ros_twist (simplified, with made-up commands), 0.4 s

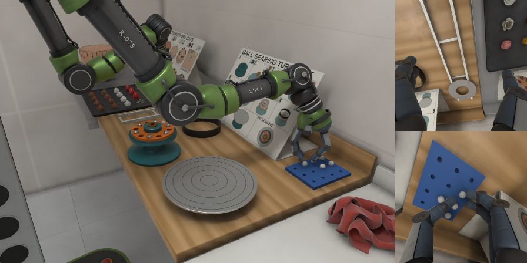R 660 -378 48, 0 0 -100, -50 87 0, 18, tips 0 -18 145, 12 17 147, -12 17 147. L 533 281 131, 0 -1 -100, 42 91 -1, 126, tips 0 86 139, 12 -85 140, -12 -85 140. Base. Camera -58 -837 522, 51 73 -45, 82 -57 0

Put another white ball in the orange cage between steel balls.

right_twist: {linear: {x: 0.000, y: 0.001, z: -0.008}, angular: {x: 0.00, y: 0.00, z: 0.00}}
right_gripper: {position: 0.018}
right_thumb: {thumb_x: 0.000, thumb_y: 0.000, thumb_z: 0.000}
right_index: {index_x: 0.000, index_y: 0.000, index_z: 0.000}
right_middle: {middle_x: 0.000, middle_y: 0.000, middle_z: 0.000}
left_twist: {linear: {x: 0.000, y: 0.000, z: 0.000}, angular: {x: 0.00, y: 0.00, z: 0.00}}
left_gripper: {position: 0.126}
left_thumb: {thumb_x: 0.000, thumb_y: 0.000, thumb_z: 0.000}
left_index: {index_x: 0.000, index_y: 0.000, index_z: 0.000}
left_middle: {middle_x: 0.000, middle_y: 0.000, middle_z: 0.000}
cmd_vel: {linear: {x: 0.000, y: 0.000}, angular: {z: 0.000}}
